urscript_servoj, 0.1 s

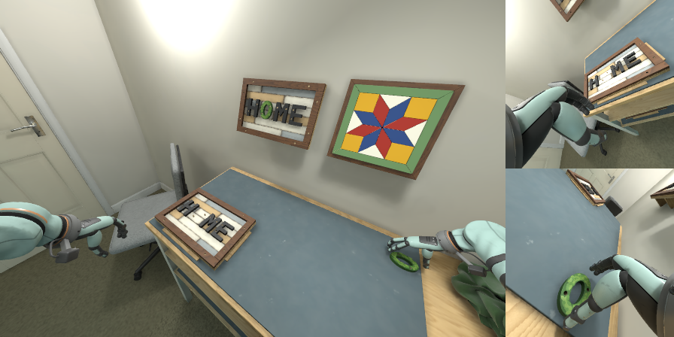R joints 28 58 -4 50 120 -93 -52, 469 -535 44, 0 0 -100, 62 78 0, 81, tips 12 -11 103, 18 89 104, 3 90 105. L joints 86 110 -96 129 81 -42 52, 412 369 208, 0 1 -100, -98 18 0, 41, tips 13 -12 105, 18 -66 105, 3 -66 106. Torso joints 273. Base. Head 0 27. Camera 134 -1 622, 84 0 -54, 0 -100 0
servoj([0.4807, 1.0201, -0.0666, 0.8771, 2.0985, -1.6213, -0.9143]) # right
rq_move(0) # right
set_thumb([0.012, -0.011, 0.103]) # right
set_index([0.018, 0.089, 0.104]) # right
set_middle([0.003, 0.090, 0.105]) # right
servoj([1.5018, 1.9208, -1.6702, 2.2531, 1.4080, -0.7353, 0.9012]) # left
rq_move(124) # left
set_thumb([0.013, -0.012, 0.105]) # left
set_index([0.018, -0.066, 0.105]) # left
set_middle([0.003, -0.066, 0.106]) # left
set_torso([0.273])
set_base([0.000, 0.000, 0.0000])
set_head([-0.0015, 0.4746])

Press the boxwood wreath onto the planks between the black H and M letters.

servoj([0.4812, 1.0057, -0.0642, 0.8574, 2.0862, -1.6073, -0.9422]) # right
set_thumb([0.012, -0.010, 0.104]) # right
rq_move(123) # left
set_index([0.018, -0.067, 0.105]) # left
set_base([0.000, 0.000, -0.0001])
set_head([-0.0005, 0.4759])
